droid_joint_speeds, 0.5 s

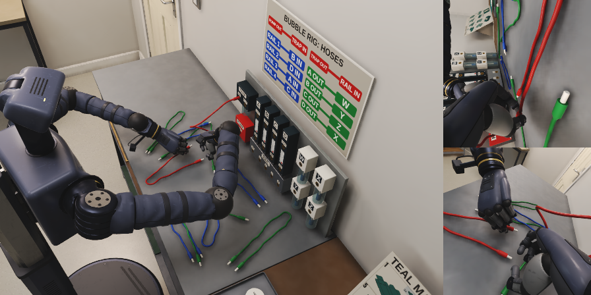R joints 73 27 -77 73 102 -64 -35, 577 -40 58, -16 4 -99, 24 97 0, 12, tips 17 28 106, 18 65 107, 7 43 74, -10 40 66, -22 39 59. L joints 58 45 -80 113 39 -33 -30, 546 56 34, 73 -5 -68, 7 100 0, 0, tips 17 -37 124, 16 -56 125, 6 -45 63, -10 -43 56, -22 -41 51. Torso joints 672. Base. Camera -78 -871 1157, 47 53 -71, 75 -66 0

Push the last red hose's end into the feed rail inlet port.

[-0.03, -0.16, 0.00, -0.22, 0.00, 0.01, -0.12, 0.88, 0.000, 0.000, 0.000, 0.000, 0.000, 0.000, 0.000, 0.000, 0.000, 0.000, 0.000, 0.000, 0.000, 0.000, 0.000, 0.00, 0.00, 0.00, 0.00, 0.00, 0.00, 0.00, 1.00, 0.000, 0.000, 0.000, 0.000, 0.000, 0.000, 0.000, 0.000, 0.000, 0.000, 0.000, 0.000, 0.000, 0.000, 0.000, 0.000, 0.000, 0.000, 0.000]
